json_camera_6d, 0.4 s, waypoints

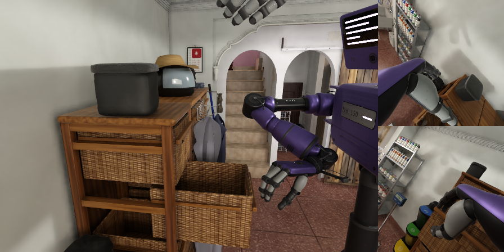R 384 332 1014, -56 83 0, -78 -53 -34, 76, tips 26 31 218, 42 133 220, 11 133 219, -17 71 116, -37 69 104. L 157 -359 607, -46 28 84, 64 -56 53, 168, tips 26 19 216, 37 -182 218, 7 -183 219, -22 -184 213, -49 -181 180. Camera 802, -1 -97 -25
{"right": {"position": [0.384, 0.332, 1.014], "rotation": [0.284, 0.187, -0.940, -0.780, -0.526, -0.340], "gripper": 0.076, "thumb": [0.026, 0.031, 0.218], "index": [0.042, 0.133, 0.220], "middle": [0.011, 0.133, 0.219], "ring": [-0.017, 0.071, 0.116], "little": [-0.037, 0.069, 0.104]}, "left": {"position": [0.157, -0.359, 0.607], "rotation": [-0.620, -0.782, -0.072, 0.640, -0.556, 0.531], "gripper": 0.168, "thumb": [0.026, 0.019, 0.216], "index": [0.037, -0.182, 0.218], "middle": [0.007, -0.183, 0.219], "ring": [-0.022, -0.184, 0.213], "little": [-0.049, -0.181, 0.180]}}

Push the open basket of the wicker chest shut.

{"right": {"position": [0.399, 0.361, 1.052], "rotation": [0.220, 0.244, -0.945, -0.773, -0.547, -0.321], "gripper": 0.076, "thumb": [0.026, 0.031, 0.218], "index": [0.042, 0.133, 0.220], "middle": [0.011, 0.133, 0.219], "ring": [-0.018, 0.071, 0.116], "little": [-0.037, 0.069, 0.104]}, "left": {"position": [0.158, -0.359, 0.606], "rotation": [-0.618, -0.783, -0.075, 0.640, -0.556, 0.531], "gripper": 0.168, "thumb": [0.026, 0.018, 0.216], "index": [0.037, -0.182, 0.218], "middle": [0.007, -0.183, 0.219], "ring": [-0.022, -0.184, 0.213], "little": [-0.049, -0.181, 0.180]}}
